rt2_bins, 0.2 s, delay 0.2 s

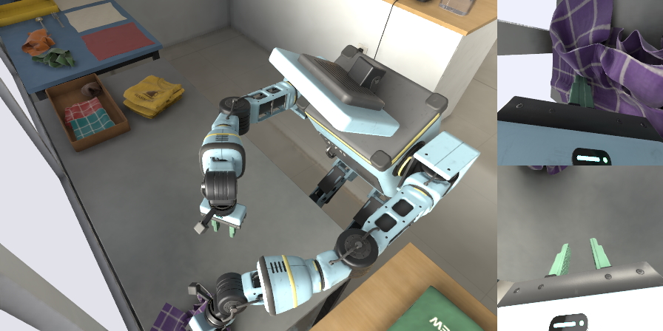R 608 -6 139, 1 -2 -100, 53 -85 2, 38. L 821 167 17, 58 1 -81, -81 0 -58, 0. Base. Camera 825 404 954, -38 -52 -76, -81 59 0

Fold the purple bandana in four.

0 128 128 128 128 128 128 168 122 128 127 128 128 128 248 128 128 128
